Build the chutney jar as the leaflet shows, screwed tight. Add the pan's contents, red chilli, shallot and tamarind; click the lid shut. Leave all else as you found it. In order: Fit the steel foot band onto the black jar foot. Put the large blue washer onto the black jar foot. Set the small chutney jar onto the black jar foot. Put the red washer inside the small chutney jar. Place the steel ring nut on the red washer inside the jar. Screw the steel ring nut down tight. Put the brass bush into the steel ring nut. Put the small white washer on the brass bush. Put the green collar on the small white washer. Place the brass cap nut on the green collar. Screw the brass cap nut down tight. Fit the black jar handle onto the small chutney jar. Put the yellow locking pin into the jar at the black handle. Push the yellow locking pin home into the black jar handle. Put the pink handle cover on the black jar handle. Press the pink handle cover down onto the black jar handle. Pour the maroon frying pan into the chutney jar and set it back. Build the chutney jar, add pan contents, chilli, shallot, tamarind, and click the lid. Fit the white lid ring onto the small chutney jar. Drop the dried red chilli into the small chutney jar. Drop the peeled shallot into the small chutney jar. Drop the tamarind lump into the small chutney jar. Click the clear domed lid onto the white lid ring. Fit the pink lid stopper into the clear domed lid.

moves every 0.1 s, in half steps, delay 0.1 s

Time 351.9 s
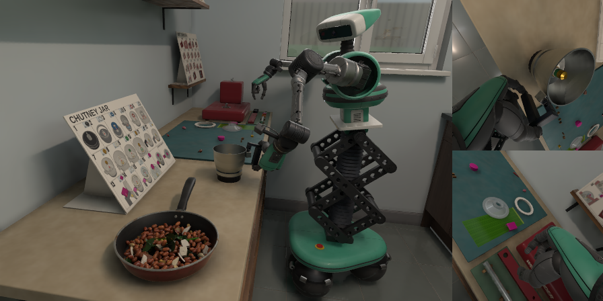C519 R551572713500600500404500473016t515525624i516569625m506543574r490540566l478539560e652527756 L532591506476516596524405521045t516493624i515411626m507455563r490457556l478458551e573517534

L502500504514500481500
L502498502518500476500
L502500502518500476500
L502500500514500479500
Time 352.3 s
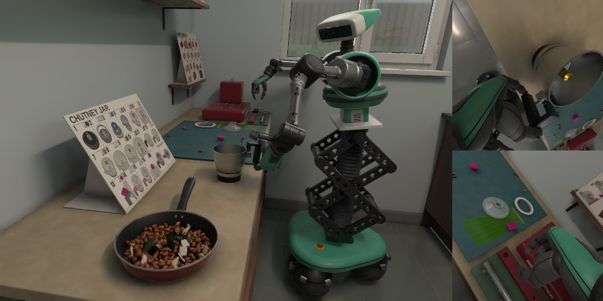C519 R551572713500600500404500473016t515525624i516569625m506543574r490540566l478539560e652527755 L532591507477508597510401511046t515494624i516412626m507455563r490457556l478458551e573520532

L500500500500500500500
hold
L500500500496500504500
hold
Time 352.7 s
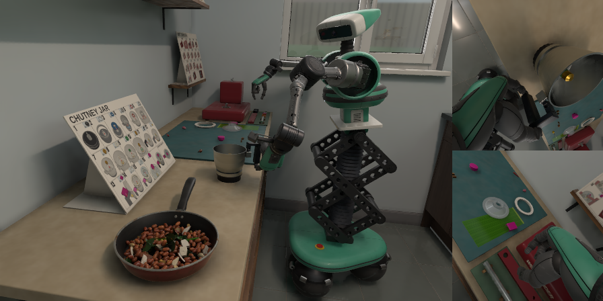C519 R551573713500600500404500473016t515525624i516569625m506543574r490540566l478539560e652527755 L532591507477507597509401510046t515494624i516412626m507455563r490457556l478458551e574522531

hold
hold
L500494500
L500488500t503476498i500520499
L500484500
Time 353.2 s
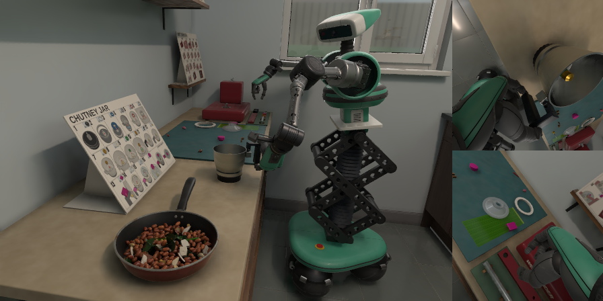C519 R551572713500600500404500473016t515525624i516569625m506543574r490540566l478539560e652527756 L532590507477508597509401510046t515494624i516412626m507455563r490457556l478458551e574521531

L500484502
L500490502
hold
hold
